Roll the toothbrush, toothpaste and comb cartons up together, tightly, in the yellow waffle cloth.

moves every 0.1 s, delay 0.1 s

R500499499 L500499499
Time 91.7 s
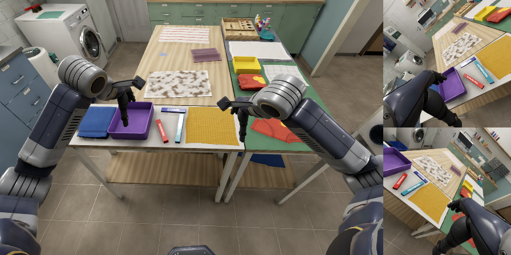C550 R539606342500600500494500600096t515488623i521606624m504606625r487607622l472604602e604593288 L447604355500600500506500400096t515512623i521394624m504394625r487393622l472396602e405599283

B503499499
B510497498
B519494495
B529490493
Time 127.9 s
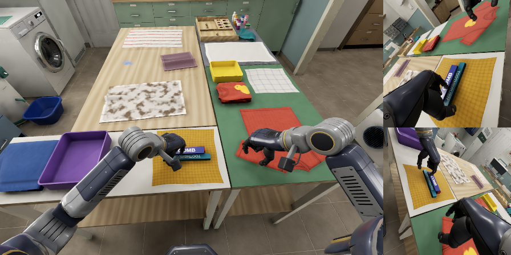C550 R551626323500600500430500571028t515517624i515576625m507544574r490540566l478539559e611607249 L486640330500600500438500421028t515483624i515424625m506457574r490460566l479461559e415621265

R475511493500482500500 L490501486500518500500
R476510492500482500500 L490500486499518500500
R476510492500482500500 L490500486499518500500
R476510493500482501500 L490501486500518500500
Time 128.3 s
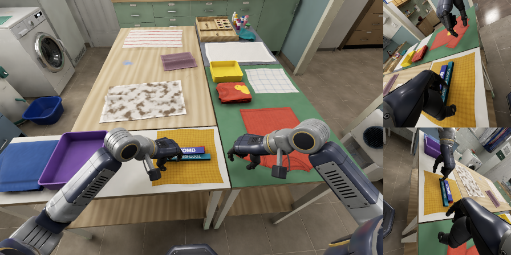C550 R541631320501600500413501549028t515517624i515576625m507544574r490540566l478539559e610607254 L482641324500600500419500441028t515483624i515424625m506457574r490460566l479461559e409619260

R476511493500482501500 L490501486500518500500
R475511492501482500500 L490500486500518500500
R476512493501483500500 L491501486500518500500
R477513494500483500500 L491502487500518500500
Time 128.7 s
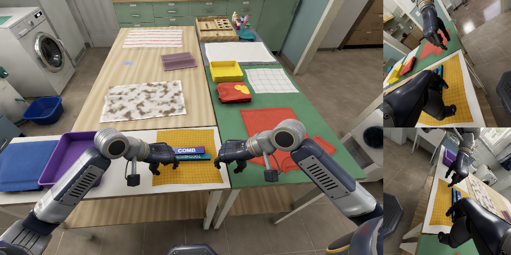C550 R530636317500600500403500523028t515517624i515576625m507544574r490540566l478539559e608608262 L478641318500600501406500465028t515483624i515424625m506457574r490460566l479461559e405617258

R477517496500482500500 L493506490500518500500
R480519497500484500500e491500521 L496510494499516500500
R488513498500490500500 L499507498499510500500
L500502499
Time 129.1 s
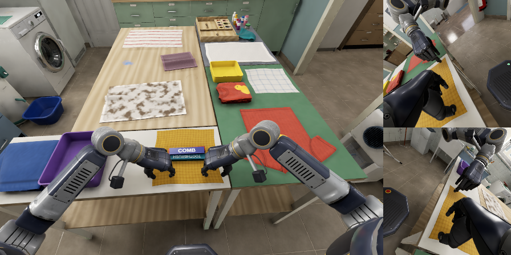C550 R520643315500600500400500497028t515517624i515576625m507544574r490540566l478539559e604608271 L475644314500600500400500491028t515483624i515424625m506457574r490460566l479461559e403615258

hold
hold
R500506499 L500506499500500501500e499498500
R499513499500500499500 L500513499500500502500e500500499
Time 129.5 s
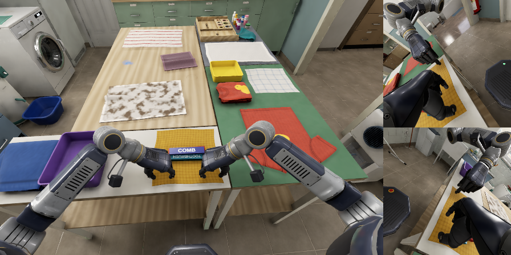C550 R519644315501600500400501494028t515517624i515576625m507544574r490540566l478539559e603608272 L475644314500600500400500494028t515483624i515424625m506457574r490460566l479461559e402615259

R499514499 L500514499
R500511499 L500511499
R501509499 L500509499
R500507499 L500508499
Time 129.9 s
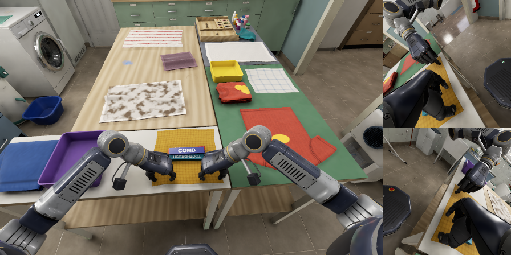C550 R519650315501600500400501494028t515517624i515576625m507544574r490540566l478539559e602610271 L475650314498600500400498494028t515483624i515424625m506457574r490460566l479461559e403616258

R500504499 L500504499
hold
hold
R499502499t500504500i500497500 L500503499t500496500i500504500
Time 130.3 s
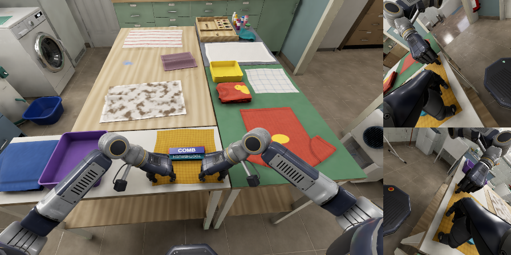C550 R519651315501600500400501494028t515517624i515576625m507544574r490540566l478539559e602610270 L475651314499600500400499494028t515483624i515424625m506457574r490460566l479461559e403616257

R498503499t500505500i500496500 L501503499t500495500i500505500
R498503499 L502503500
R498502500t500504500i500497500 L502503500t500495500i500505500
R498502500t500504500i500497500 L501503500i500504500
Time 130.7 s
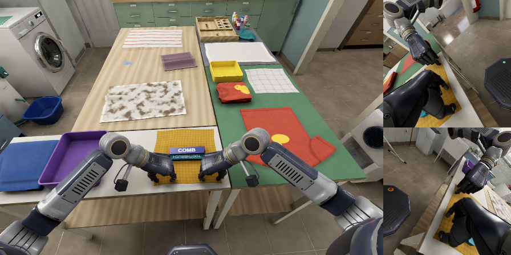C550 R518651315501600500400501494023t515520624i515573625m507544574r490540566l478539559e602611271 L476651314499600500400499494023t515480624i515428625m506457574r490460566l479461559e404616258

R498503499t500504500 L501503500t500495500i500504500
R498503499t500504500i500497501 L502503500t500495500i500504500
R498503499t500505500 Lt500495500i500504500
R498503500t500501500i500497501 L501503500t500494500i500504500
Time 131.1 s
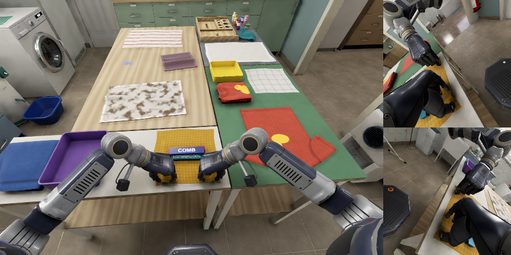C550 R517651315501600500400501494020t515522624i515569625m507544574r490540566l478539559e601611272 L477651314499600500400499494018t514477625i515431625m506457574r490460566l479461559e404616258

R498503500t500499500i500496500 L502503500i500504500
R498503499i500496500 L502503500t500493499i500505500
R498503499i500496500 L502503499t500497499
Ri500496500 L502503499t501498499i501505500
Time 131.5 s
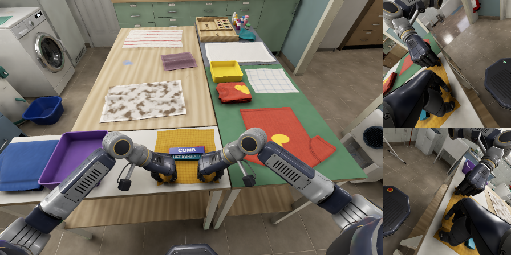C550 R516651315501600500400501494019t515521625i515564625m507544574r490540566l478539559e601611272 L478651314499600500400499494013t514473625i515434625m506457574r490460566l479461559e404616259

R499503499i500496500 L502503500i501505500
R498503499i500496500 L502503499
R498503499i500496500 L501503499t500501500i500504500
R499503499i500496500 L501503499i500504500
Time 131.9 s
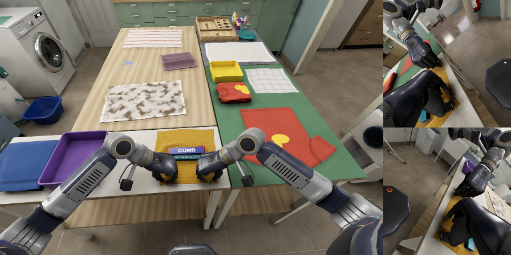C550 R515651315501600500400501494017t515520625i516560625m507544574r490540566l478539559e600611273 L479651314499600500400499494010t515473624i516439625m506457574r490460566l479461559e405617259

R499503499i500496500 L501503499i500504500
R498503499i500495500 L501503499i500504500
R498503499i500495500 L501503499i500505500
R499503499i500495500 L502503499
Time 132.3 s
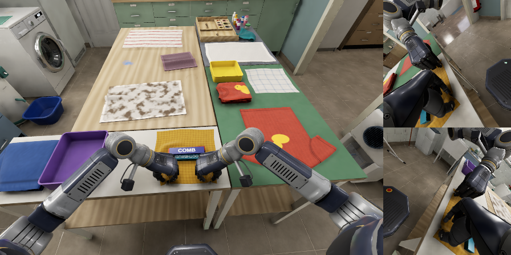C550 R514651315501600500400501494014t515521625i516556626m507544574r490540566l478539559e600611273 L480651314499600500400499494009t515474624i516443625m506456574r490460566l479461559e405617260

R499503499i501495500 Li500505500
Ri501495499 Li501505499
Ri501495499 Li501505499
Rt501514498i502490496m500500499r500500499l501500499 Lt500499500
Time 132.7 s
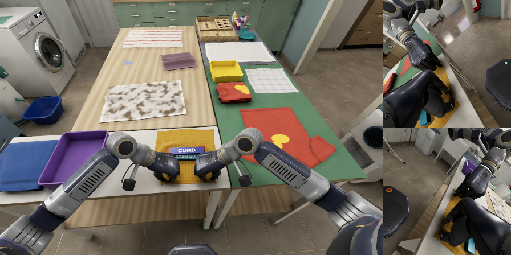C550 R514651315501600500400501494011t515521624i517549625m507544574r490540566l478539559e599611274 L481651314499600500400499494007t515474624i516447626m506456574r490460566l479461559e405617260

Rt502525494i503481491m500500497r500500497l501500497 L499503498t501489498i502511496m500500499r500500499l500499499
Rt504533490i505476486 Lt502478494i504521491m500500497r500500497l501500498
R498501499t503527491i504481489m500500497r500500497 L499502499t503472490i505527486l501500497
R498500499t503529490i504479487m500500497r500500497l501501497 L499500499m500500497r500500497l501500497
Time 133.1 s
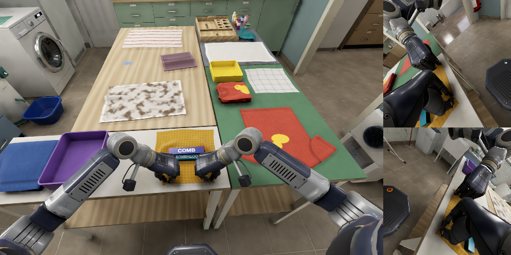C550 R514651315502600500400502494000t515529624i518542622m507544572r490540563l479539557e599611274 L481652314499600500400499494000t515468623i517453624m506456572r490460564l479461558e405617260

Rm500500497 Lt503474490i506526485m500500497r500500497
R499500499t504529489m500500497r500500497 Lt503473490m500500497r500500497l501500497
R500498499t504530489m500500497r500501497l500500498 L500497499m500500497r500500497
R500495501m500500497l500500498 L499494501t503473489i506527484m500500497r500500497l500500498
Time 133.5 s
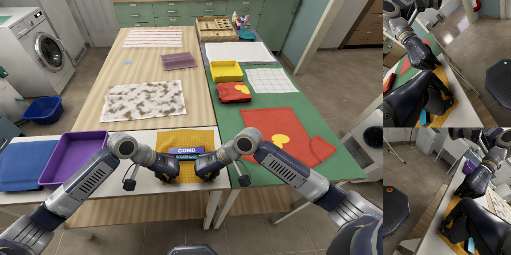C550 R514651315502600500400502494000t514530624i518542622m507544568r490540560l479540554e599611274 L481651314498600500400498494000t515467623i517452624m506456568r490460561l479461555e406617260

R500491503499501500500m500500497r500501498 L499491503499500500500m500500497r500499497l500499498
R499488505497501500500m500500497r500501498l500501499 L500488506497500499500m500500497
R499486508495500500500l500501499 L500486508495500499500m500500497
R500485510492500501500m500501498 L499485510493500499500m500499498r499499499l500499499
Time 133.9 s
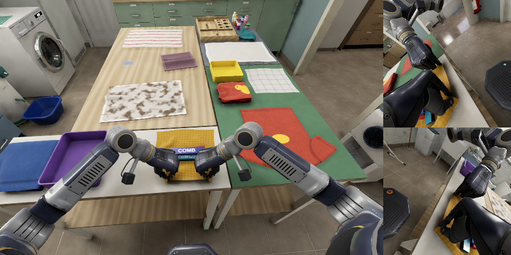C550 R513647317501600497400501495000t514531624i518542623m507544564r490541557l479540552e599610276 L481647316499600496400499494000t515467623i517452624m506456565r491459558l479460552e405615264

R500488508493500501500r499501499l500501499 L500488508494500499500r499499499
L500495502497500499500m500499499
Rr499501499 L500499499r500499499l500499499
Rr500501499
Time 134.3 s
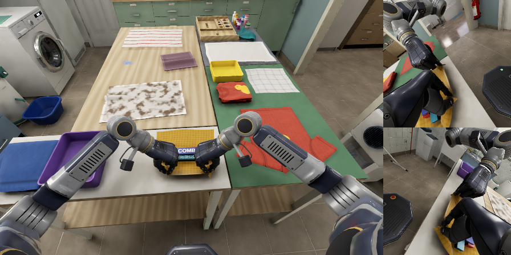C550 R513643319501599489400500494000t514531624i518542622m507545563r490542556l478542551e597607282 L481643318501599489400500495000t515467623i517452624m506455563r490459557l479459552e406612269

Lr500499499
Lr500499499
R500499500 L500499500
R499492506499500500500 L499493505498500500500
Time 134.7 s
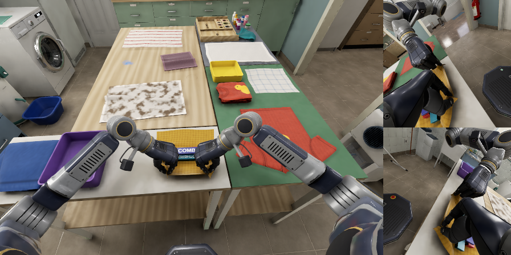C550 R513643319501599489400500494000t514531624i518542622m507545563r490543556l478542551e597607282 L481643319501599490400500495000t515467623i517452624m506455563r490457556l478458551e406612270

R499483514497500500500e497485520 L499485513496500500500
R499481520495500500500 L499483519495500500500
R499483523494500500500 L499485522494500500500
R499488524493500500500 L499489522494500499500e506482525
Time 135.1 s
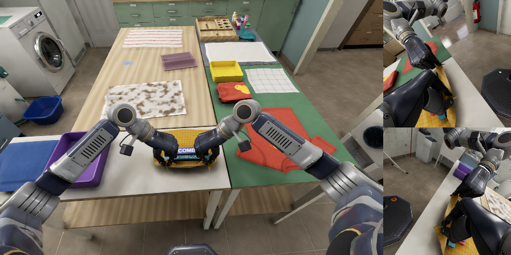C550 R513637326501599484400500494000t514531624i518542622m507545563r490543556l478542551e596602289 L480638325501599483400500494000t515467623i517452624m506455563r490457556l478458551e406607277

R499492524494500499500 L499492522494500499500
R499496523494500499500 L499496521495500500500
R499500523494500500500 L499500521495500500500
R499505521495500500500 L499504519495500500500
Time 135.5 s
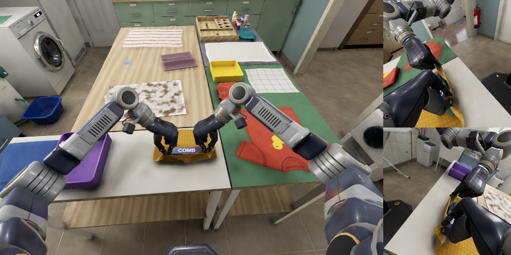C550 R513634336502596474400500494000t514531624i518542622m507545563r490543556l478542551e590596298 L480635334501597474400500495000t515467623i517452624m506455563r490457556l478458551e410601286

R499509519496500500500 L499507518495500500500
R499511516496500500500 L499511515496500500500
R499513513497500500500 L499512513497500500500
R499515509 L500513509
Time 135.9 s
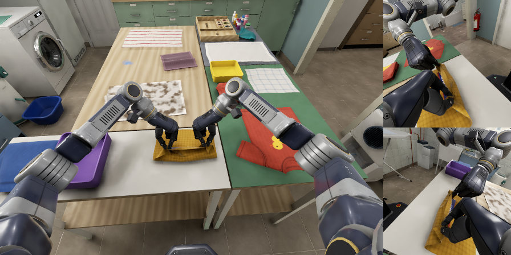C550 R512638345502594467400500494000t514531624i518542622m507545563r490543556l478542551e582594303 L479639342501594467400500495000t515467623i517452624m506455563r490457556l478458551e416597293

R500515506 L500514506
R501510503 L499510502
R500504500500500499500t505529488
L500500499
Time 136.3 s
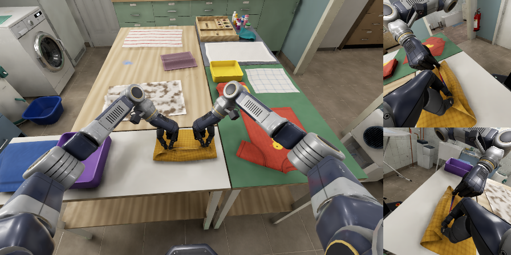C550 R512644347502594466400500494000t513532624i518542622m507545563r490543556l478542551e578595305 L479644345502594466400500495000t515467623i517452624m506455563r490457556l478458551e419597295

hold
Rt505528489
R502499499t504521493i503487493m500500502r500500501l500500501e501496502 L498499499t502480493i504519490m500500502r500500501l500500501
R504499499t503504498i499510501m500499506r500497503l500499503 L496499498t501498498i500496499m500501506r500503503l501502505
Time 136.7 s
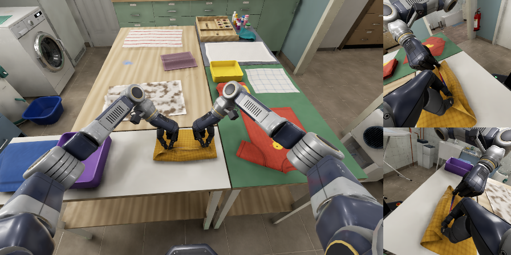C550 R512644347502594466400500494000t513531624i518542622m507545563r490543556l478542551e578595305 L479644345501594466400500495000t515467623i517452624m506455563r490457556l478458551e419597295

R506499499t502488500i497528503m500497509r500498506l501497506 L495499498t500513501i498477502m500503508r500502506
R506499499t502484501i497530503m500499508r500498509l501498504 L494500498t500517501i498473501m500501509r500502509l501502507
R506499500t501483501i498527501m500500503l500499503 L493500499t499518502i498473500m500502504
R507499500t500493500i499514500m499500502l500500502 L493499500t500508501i499486499m500500502
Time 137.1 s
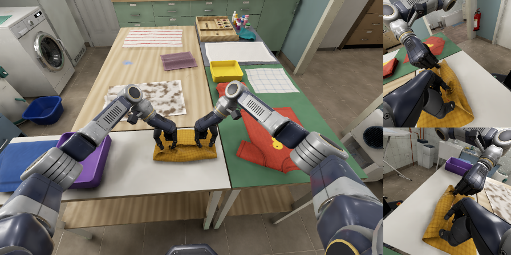C550 R514644347502594466400500494020t515521624i516568626m507543572r490540563l479539556e580594305 L477644345501594466400500495020t515478624i515430626m506457572r490460563l479461557e418597294

R506498503502500500500i500508500m499500502 L494498502502500500500t500502500i500496499m500499502l500500501
R505496505504500501500i500502500l501500502 L495496505504500500500i500501501l500500501
R503492506507500501500i500499500 L497492506506500500500e494494500
R501488504509500500500i500498500l500500502 L499488504508500500500i500502500
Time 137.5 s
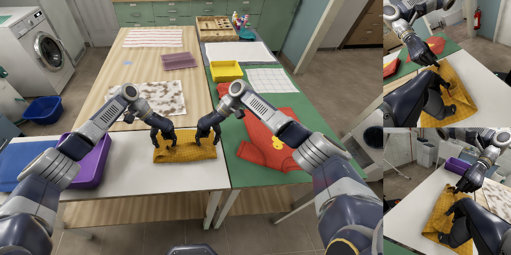C550 R517643350502595470400500494029t515517624i515578625m506543574r490540566l479539558e581593304 L474643347502595470400500495029t515483624i515422625m506457574r490460566l479461559e417597294

R498486499509500500500l500500501 L501485499509500501500
R497485493508500501500 L503484493509500500500
R498490492506500501500 L502490493506500500500
L501496496
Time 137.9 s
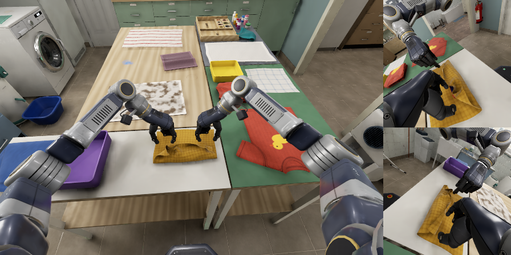C550 R516637350501598483400500494028t515517624i515577625m506543574r490540566l478539559e586593302 L475637347501598483400500495028t515483624i515424625m506456574r490460566l479461560e412596291

R500499499
L500500500500500500500
hold
hold
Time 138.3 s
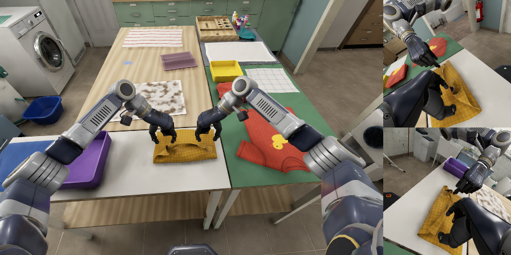C550 R516636349501599483400500494028t515517624i515577625m506543574r490540566l479539559e587594301 L475636346501599483400500495028t515483624i515424625m506456574r490460566l479461560e411597290

R500499486502500500500e508502494 L502499486503500500500
R499500475505500500500e516507485 L504499475505500500500
R499503472 L504503472
R499508475 L504508475
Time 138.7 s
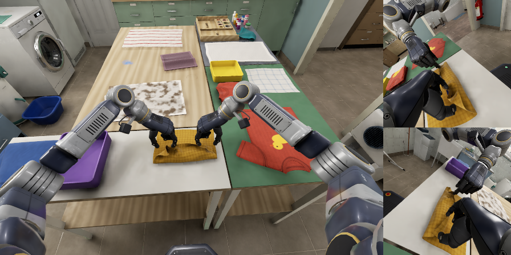C550 R516637343501599488400500494028t515517624i515577625m506543574r490540566l479539559e591595298 L476637340501599488400500495028t515483624i515424625m506456574r490460566l479461560e409600286

R499514483 L504515483
R498516491 L503517491
R499512499 L501512499
R500505505 L500505505
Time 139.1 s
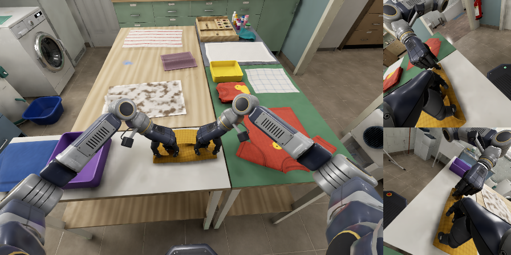C550 R515643337501599488400500494028t515517624i515577625m506543574r490540566l479539559e593600293 L478643334501599488400500495028t515483624i515424625m506456574r490460566l479461560e408605281

R499500508 L500500511
R499498511 L499498514e503490513
R499498515 L499498517
R499499519 L499499520
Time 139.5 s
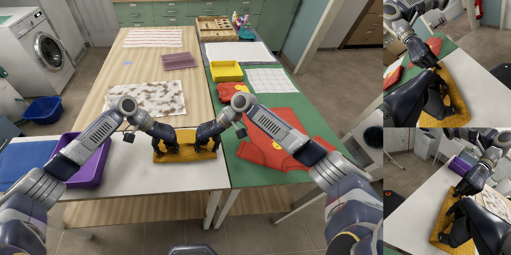C550 R515643342501599488400500494028t515517624i515577625m506543574r490540566l479539559e591600295 L477643340501599488400500495028t515483624i515424625m506456574r490460566l479461560e409603284

R499500518 L499500519
R500502516e491492511 L499501516
R500505511 L500505511
R500509506 L500509506
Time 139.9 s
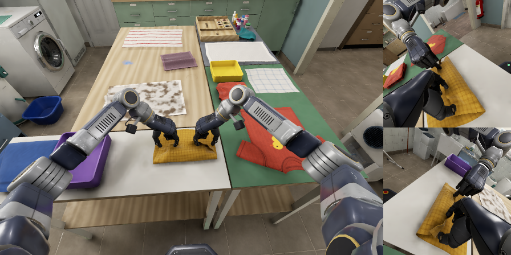C550 R515644350501599487400500494028t515517624i515577625m506543574r490540566l479539559e587597299 L477644348501599487400500495028t515483624i515424625m506456574r490460566l479461560e412600289

R500512502 L500512502
R500512501 L500512501
R500507504 L500506503
R499500508 L499500508501500500500
